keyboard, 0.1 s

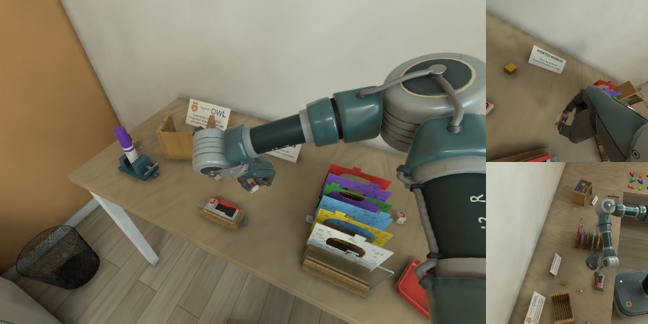R 31 452 369, 6 100 3, 82 -7 57, 8, tips 15 28 124, 16 58 125, 7 44 67, -9 40 59, -21 39 53. Base. Camera 1335, 0 71 71, 100 0 0

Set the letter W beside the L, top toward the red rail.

> a15 r2 s14 q7 x8
